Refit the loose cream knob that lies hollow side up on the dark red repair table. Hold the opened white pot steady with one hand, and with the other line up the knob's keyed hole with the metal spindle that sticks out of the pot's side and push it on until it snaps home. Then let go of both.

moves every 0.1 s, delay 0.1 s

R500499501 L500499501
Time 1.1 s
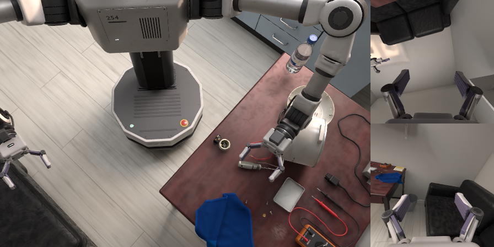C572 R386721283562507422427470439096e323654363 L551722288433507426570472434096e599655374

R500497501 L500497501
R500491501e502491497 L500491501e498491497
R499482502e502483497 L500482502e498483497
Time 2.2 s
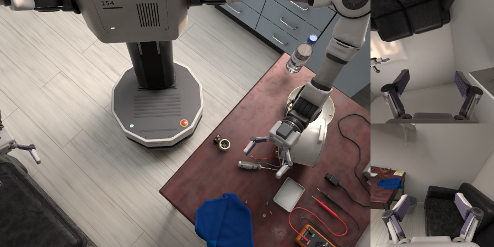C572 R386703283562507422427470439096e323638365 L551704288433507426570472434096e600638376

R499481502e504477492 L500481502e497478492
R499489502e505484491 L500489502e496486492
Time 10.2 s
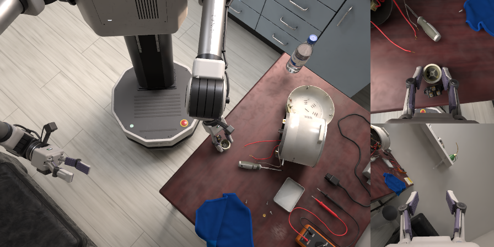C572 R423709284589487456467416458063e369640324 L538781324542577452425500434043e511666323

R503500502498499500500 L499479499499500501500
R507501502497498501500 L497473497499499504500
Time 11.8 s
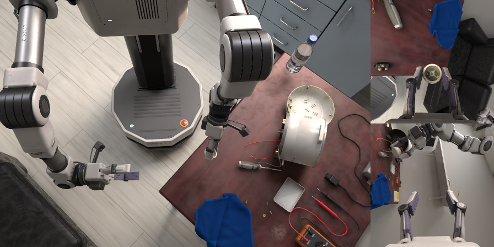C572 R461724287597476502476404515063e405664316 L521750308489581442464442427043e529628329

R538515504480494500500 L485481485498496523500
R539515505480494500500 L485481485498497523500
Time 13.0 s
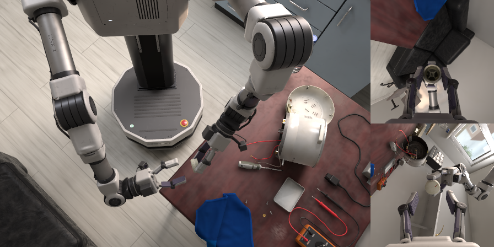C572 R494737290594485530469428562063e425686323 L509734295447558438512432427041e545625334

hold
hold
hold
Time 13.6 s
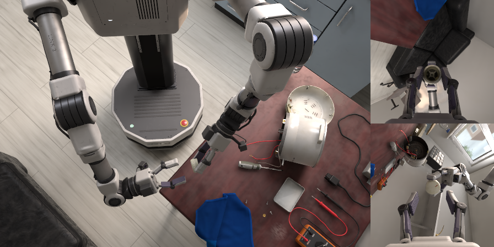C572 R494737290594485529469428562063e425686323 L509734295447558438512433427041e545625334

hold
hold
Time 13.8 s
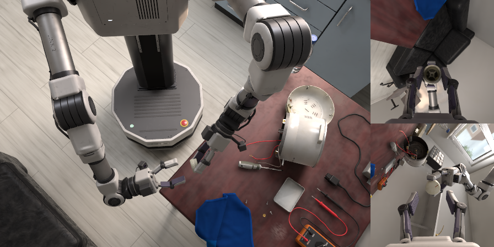C572 R494737290594485529469428562063e425686323 L509734295447558438512433427041e544625333

R502498502
R507497504499501501500
R514495507499502502500
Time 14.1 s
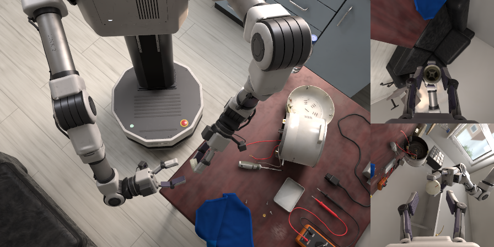C572 R494737290594485529469428562063e425686323 L509734295447558438512433427041e544625333

R519493509499502503500
R520494509
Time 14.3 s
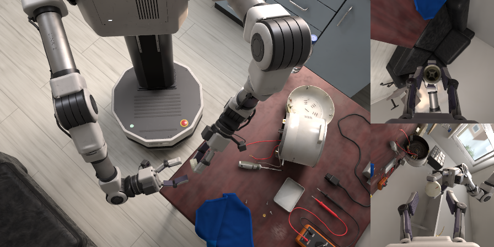C572 R497737291595486528471428563063e427684323 L509734295447558438512433427041e544625333

R518495508500501502500
R513497506
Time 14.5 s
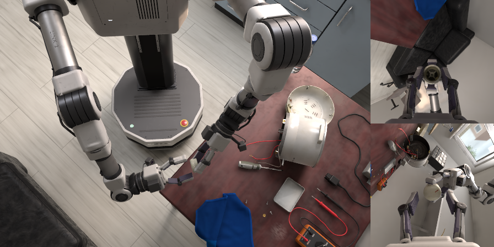C572 R501736292595488528473427563063e429681323 L509734295447558438512433427041e544625333

R508497504
hold
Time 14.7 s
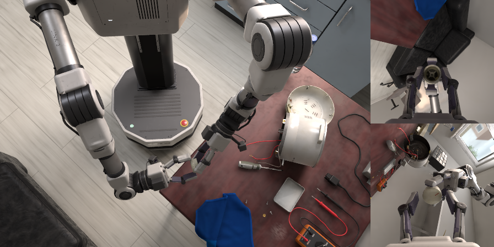C572 R504735293596489527474427563063e431679324 L509734295447558438512433427041e544625333

hold
hold
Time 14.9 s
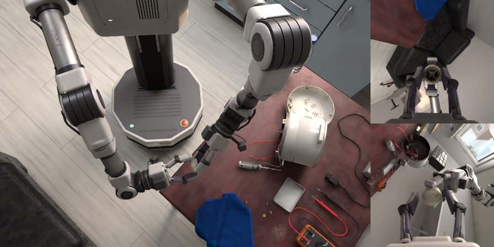C572 R504735293596489527474427563063e432679324 L509734295447558438512433427041e544625333

R499499501499500500470
hold
hold
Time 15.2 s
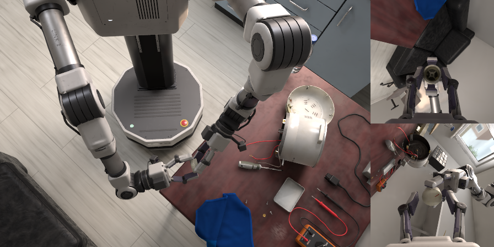C572 R504735293596489527474427563063e432679324 L509734295447558438512433427041e544625333

hold
hold
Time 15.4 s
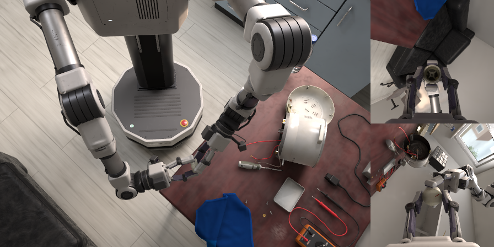C572 R505735293596489527474427563044e432679324 L509734295447558438512433427041e544625333

hold
L499499501500500500522
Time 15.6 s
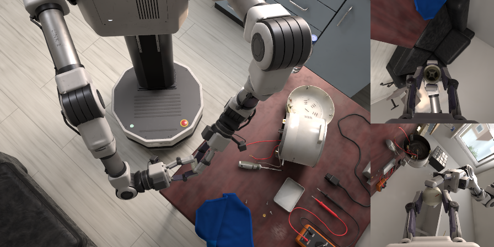C572 R505735293596489527474427563043e432679324 L509734295447558438512433427041e544625333

hold
hold
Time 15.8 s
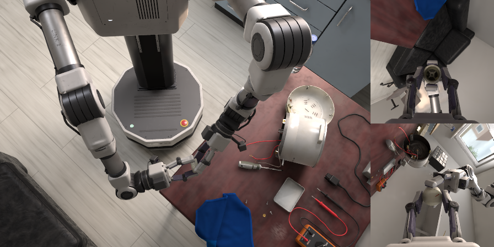C572 R505735293596489527474427563043e432679324 L509734295447558438512433427044e544625333

hold
hold
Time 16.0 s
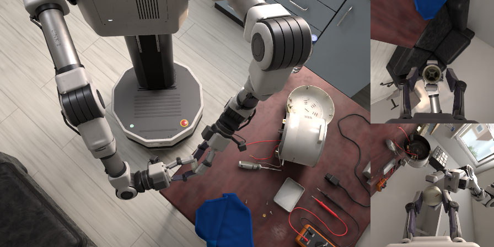C572 R505735293596489527474427563043e432679324 L509734295447558438512433427063e544625333

hold
L502496504
L505493508500500499497
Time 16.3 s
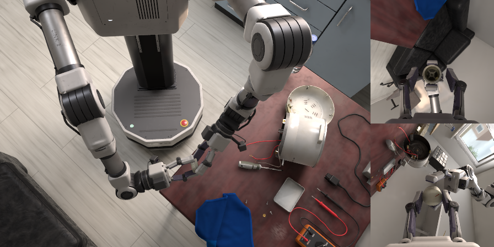C572 R505735293596489527474427563043e432679324 L509734295447558438512433427063e544625333

L511490513500499499500
L516489517500498497494
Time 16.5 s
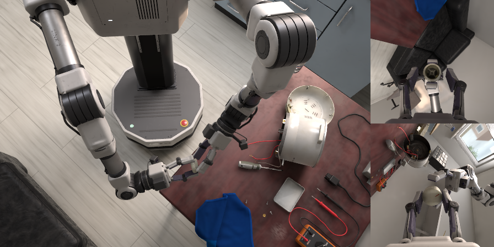C572 R504735293596489527474427563043e432679324 L510733296448558438512433427060e546624335

R499498502501500500500 L521494521500496495500
R498499502502500500500 L523500523500495492500
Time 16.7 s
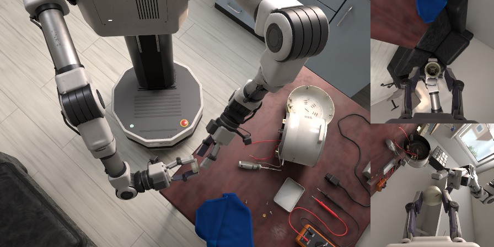C572 R505735293596489527474427563043e432679324 L514731300450559437512432427057e551622337

R497500502505499501500 L524512522502493488500
R495501501508498503500 L525520521503492484495
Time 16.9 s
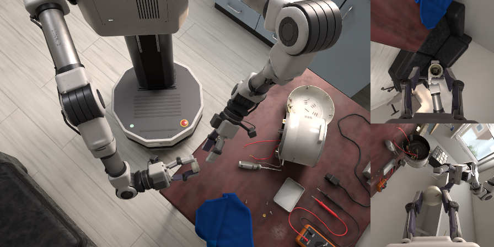C572 R504735293596489527474426562043e432679324 L519732304455562435511432428057e557621340

R493502501513497505500 L526525520504491481500
R491503501516497506500 L527526520504492480500
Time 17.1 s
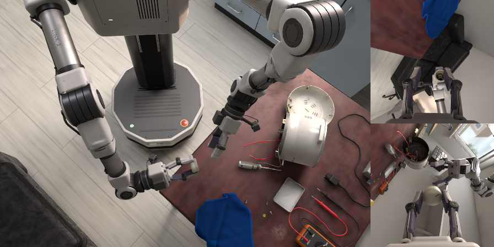C572 R504736293596489528475422557043e432680324 L524736308465567434507432427052e559622340

R491504502519497507500 L527524521505492479500
R491504502520497507500 L528523522506493479496
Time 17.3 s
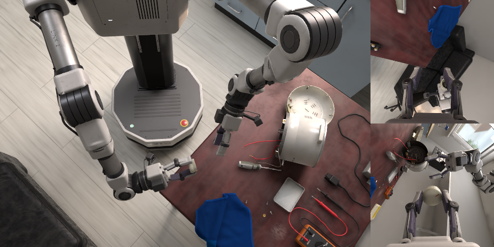C572 R502737293595491528478413545043e430680323 L530742312480574435501434425052e559626338

R491504501521496508500 L529521522506493479500
R490504501521496508500 L529519521506494479500
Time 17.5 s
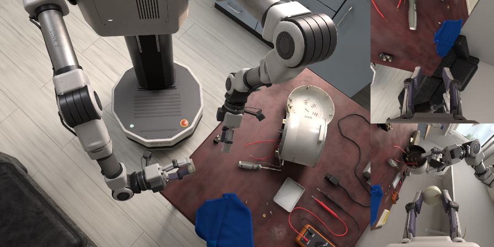C572 R501738293595491529481408535043e430680323 L534745315490577437497437423048e558627337

R490504501520496508500 L529516521506494478500
R490504502520497508500 L529515521506494478495
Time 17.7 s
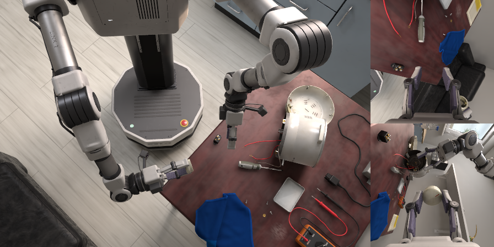C572 R499739293595492530485403521043e429681323 L540749319502580440492440420048e556630335

R491504502520497508500 L529513521507494478500
R491504502521497508500 L529512521507495479500
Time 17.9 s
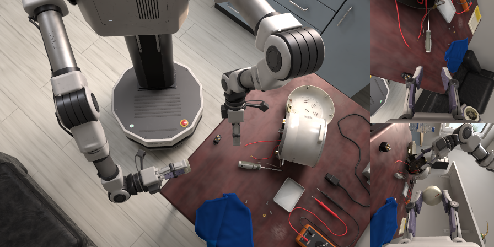C572 R497740293595493531490401508043e428681323 L545752323515581443487445418043e554633333

R491504501521497508500 L530510521507495479500
R490504501520498508500 L530509521507496479496
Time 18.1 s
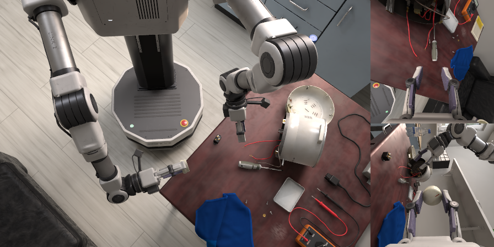C572 R496741293594494533496400494043e427682323 L551754327527581448483451415043e551636331

R491504501520498508500 L529506521507496478500
R491504502520498508500 L528506521507496478500
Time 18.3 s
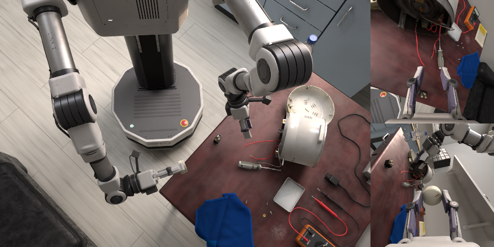C572 R494742293594495533501402481043e426683322 L557756331539579452479457412039e550640330

R491504502520497508500 L527504521507496478500
R490504501520498508500 L528504521507495479496
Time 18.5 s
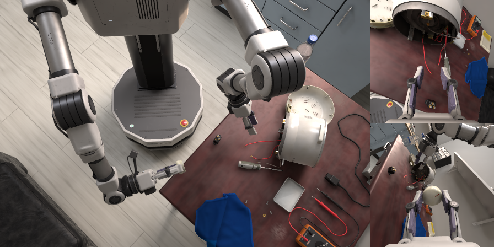C572 R493743293594496534507406468043e425683322 L562757334550575457475464410039e548644328

R490504501520498509500 L527503522507495479500
R490504501521498509500 L526502522508495479500
